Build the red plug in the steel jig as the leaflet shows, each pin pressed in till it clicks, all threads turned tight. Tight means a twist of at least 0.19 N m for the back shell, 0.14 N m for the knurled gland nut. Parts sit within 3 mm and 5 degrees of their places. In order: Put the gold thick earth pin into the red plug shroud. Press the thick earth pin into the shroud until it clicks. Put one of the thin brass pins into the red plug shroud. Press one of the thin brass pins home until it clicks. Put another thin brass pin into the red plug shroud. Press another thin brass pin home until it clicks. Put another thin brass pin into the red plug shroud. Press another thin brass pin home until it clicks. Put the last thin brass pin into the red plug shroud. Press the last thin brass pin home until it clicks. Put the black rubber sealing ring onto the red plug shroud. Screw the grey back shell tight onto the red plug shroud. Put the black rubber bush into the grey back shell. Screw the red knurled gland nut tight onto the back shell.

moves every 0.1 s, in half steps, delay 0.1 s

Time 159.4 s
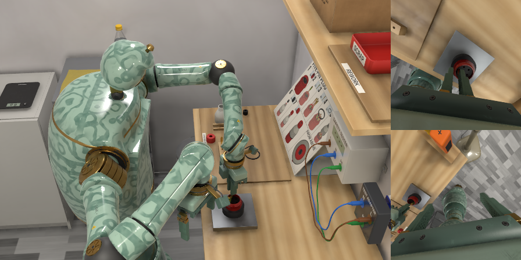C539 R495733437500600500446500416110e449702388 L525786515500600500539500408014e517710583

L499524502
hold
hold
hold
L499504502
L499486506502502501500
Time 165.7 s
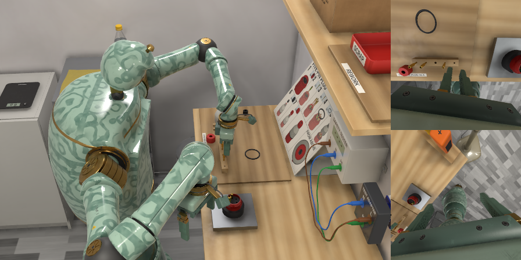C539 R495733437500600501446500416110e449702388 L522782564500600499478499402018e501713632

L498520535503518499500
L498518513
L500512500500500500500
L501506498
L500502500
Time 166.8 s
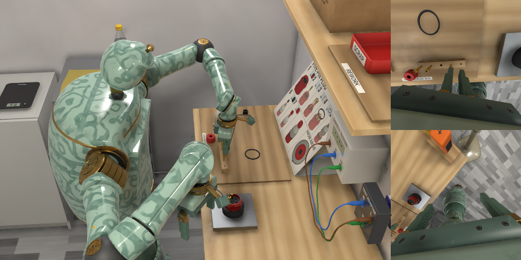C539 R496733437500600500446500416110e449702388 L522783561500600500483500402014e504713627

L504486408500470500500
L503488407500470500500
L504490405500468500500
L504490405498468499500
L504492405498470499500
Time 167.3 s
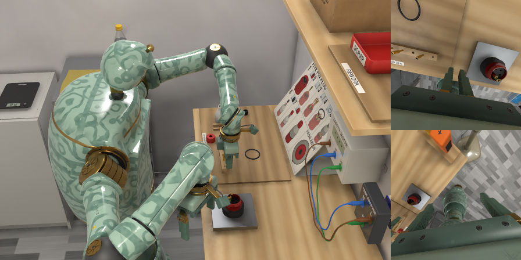C539 R496733437500600500446500416110e449702388 L524780536500600501512501401014e514707602

L504496410498470499500
L504504421498470499500
L502512438500472500500e505510437
L502520465500482500500
L501526489498494499500
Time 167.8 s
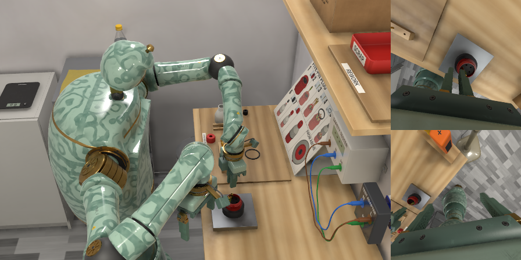C539 R496733437500600500446500416110e449702388 L524781515499600501538501407014e517708583

L499526502
L499524502
L499522502
L499522502
L499524502
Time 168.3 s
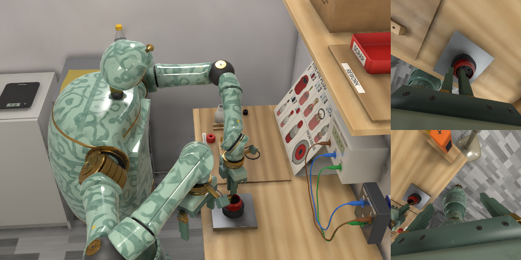C539 R495733437500600500446500416110e449702388 L525786515500600500539500408014e517711584

hold
hold
hold
L499504502
L499486506504502502500
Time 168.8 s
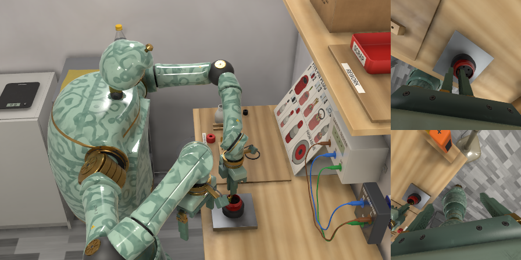C539 R495733437500600500446500416110e449702388 L524786515500600499539499408014e517711584

L499476524502514501500
L495472549500524500500
L494480573500530500500
L496490588500532500504
L496496595500532500500
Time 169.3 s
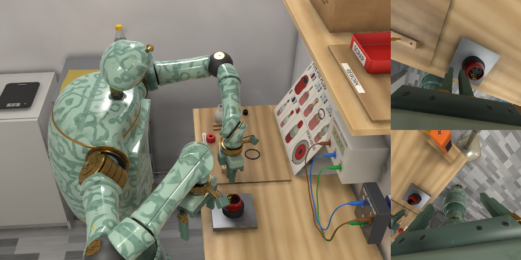C539 R496733437500600501446500416110e449702388 L524781529500600499519500402018e515708599

L495498594500530500500
L495498594502530501500
L495498594502532501500
L496500597500532500500
L496504592500530500500
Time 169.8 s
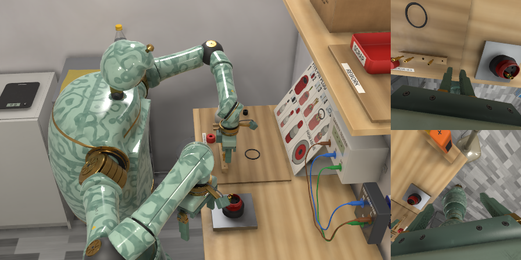C539 R496733437500600501446500416110e449702388 L523781554500600499490499401018e506711624

L495512580503530499500
L496518561503530499500
L498520535502518501500
L498518513
L500512500500500500500
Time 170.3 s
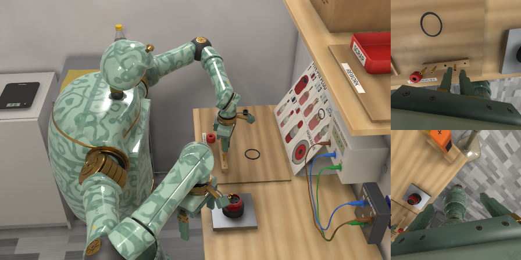C539 R496733437500600500446500416110e449702388 L522785568500600500470500404018e498715635

L501506498
hold
hold
hold
L498488477500488500496
L500478451500474500500
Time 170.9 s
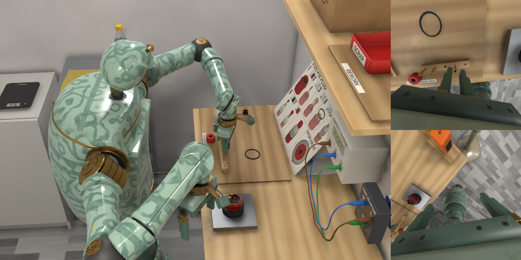C539 R496733437500600500446500416110e449702388 L522786567500600500472500404018e500715633

L503478428502468501500e543484439
L503482414500470500500
L504486408500470500500
L504488405500468500500
L503490407500470500500
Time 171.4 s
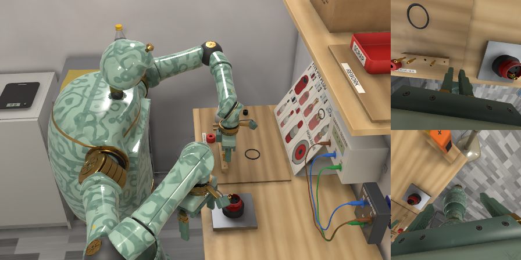C539 R496733437500600500446500416110e449702388 L523781546500600501500501400014e511710612

L503492407498470499500
L503492407498470499500
L504494410498470499500
L503504420498470499500
L503512437498470499500
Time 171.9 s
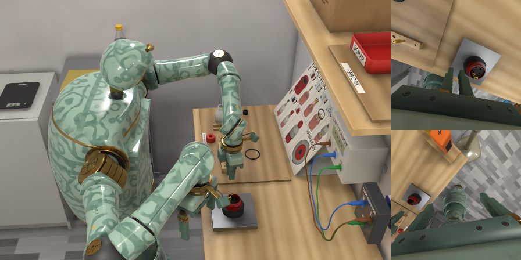C539 R496733437500600500446500416110e449702388 L524779521500600501528501404014e516706589

L502520465500482500500
L500526491
L499526502498500499500
L499524502
L500522500
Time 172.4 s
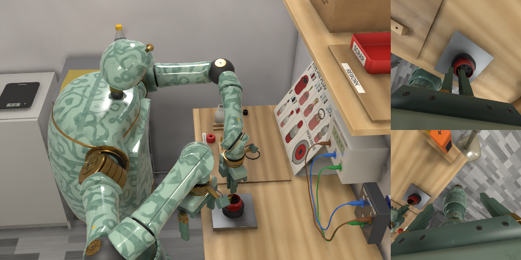C539 R496733437500600500446500416110e449702388 L524785515500600500539500408014e517710583

L500522500
L499524502
hold
hold
hold
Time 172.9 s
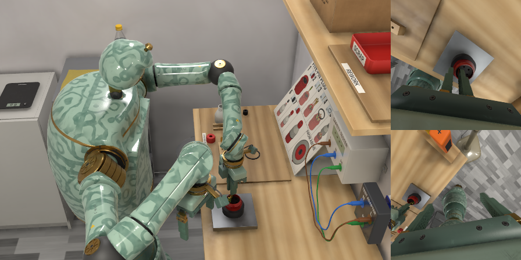C539 R495733437500600500446500416110e449702388 L524786515501600499539499408013e517710584

L499504502
L500486504504502502500
L499474524502512501500
L495472549500524500500
L494480573500530500500e494500573
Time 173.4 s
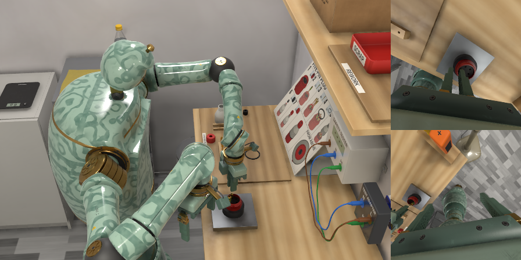C539 R495733437500600501446500416110e449702388 L524782520500600500530500405014e516708589

L496490588500532500504
L496496595500532500500
L495498594500532500500
L494498596502530501500
L494500596502530501500
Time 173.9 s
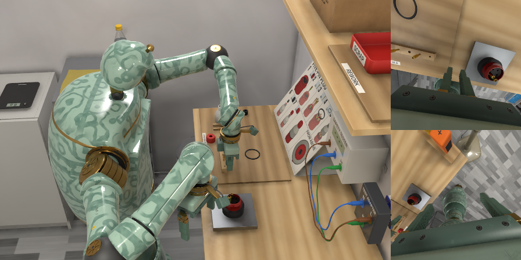C539 R495733437500600501446500416110e449702388 L523780544500600499501499400018e511710614

L496502597502532501500
L496504592500532500500
L495512580500530500500
L495518563502528501500
L498520535503518499500
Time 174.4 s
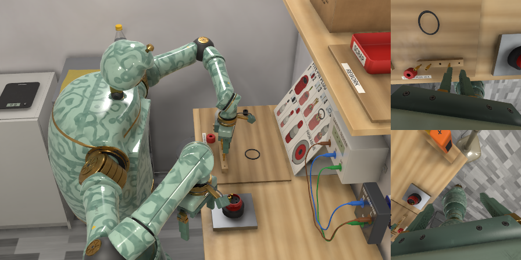C539 R495733437500600501446500416110e449702388 L522783567500600499473499404018e499714634

L499518511
L500512500
L500506500
hold
hold
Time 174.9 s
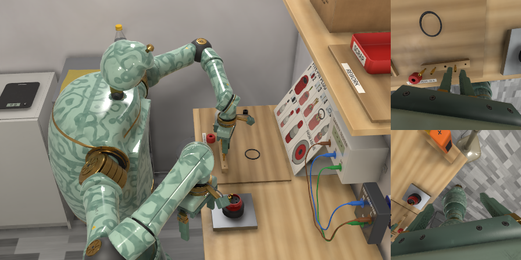C539 R496733437500600500446500416110e449702388 L522786568500600500471500404018e499716635

hold
L499488475500488500496
L501478449500474500500
L503478428500470500500
L503482414500468500500
L504486408500468500500
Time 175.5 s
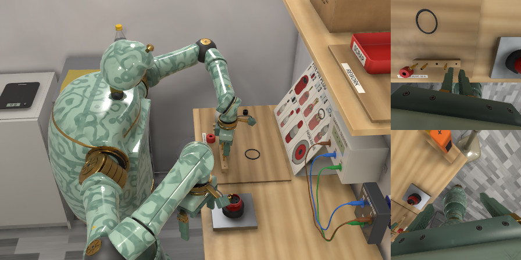C539 R496733437500600500446500416110e449702388 L523782556500600500488500401014e507711622

L503488407500470500500
L504488405500470500500
L503490407498470499500
L504494408498470499500e521498412
L504496410498470499500
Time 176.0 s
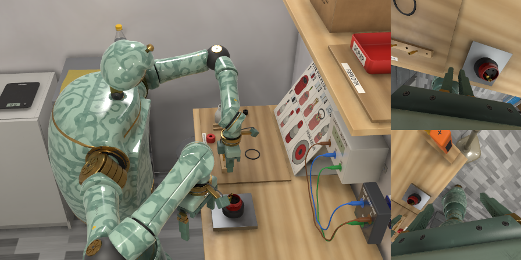C539 R496733437500600500446500416110e449702388 L524779531500600501517501402014e515707597

L503504420498470499500
L502512438498472499500
L502520465498482499500
L501526489
L499526502
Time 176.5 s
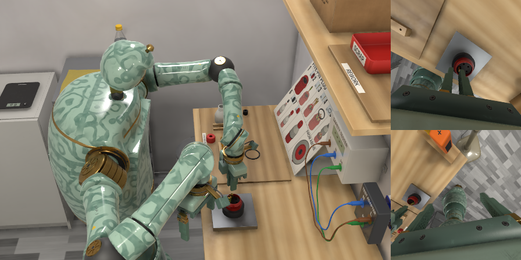C539 R496733437500600500446500416110e449702388 L524782514500600501539500408014e517709583

L501524503
L499522502
L499522502
L499524502
hold
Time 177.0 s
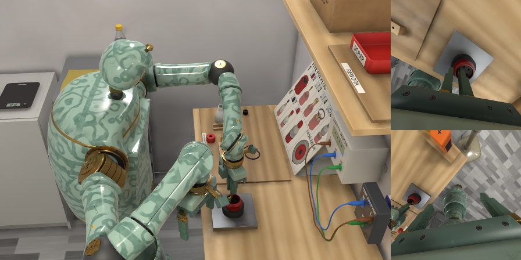C539 R495733437500600500446500416110e449702388 L524786515501600499539499408014e517711584

hold
hold
L499504502
L499486506504502502500
L499476524502512501500
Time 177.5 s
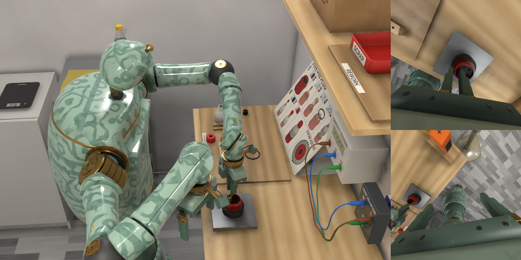C539 R496733437500600500446500416110e449703388 L525785515500600500538500408014e517710584

L495472549500524500500
L494480573500530500500
L496490588502532501504
L496496592502532501500
L495496594500532500500
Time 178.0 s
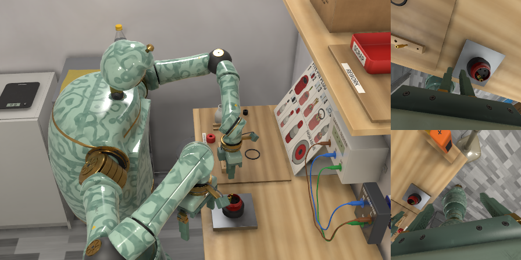C539 R496733437500600501446500416110e449702388 L524781534500600500513500401018e514708604

L494498596500530500500
L494500596502530501500
L496502597502532501500e456520590
L496504592500532500500
L495512580500530500500
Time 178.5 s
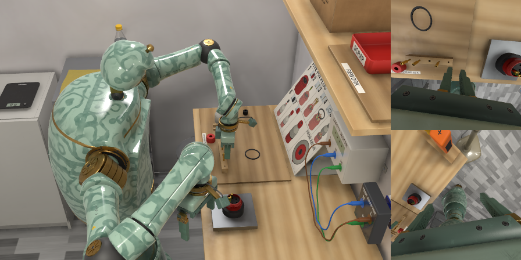C539 R496733437500600501446500416110e449703388 L522781559500600499484499401018e503712628

L495518563502528501500
L498520535502518501500
L499518511
L500512500
L500506500
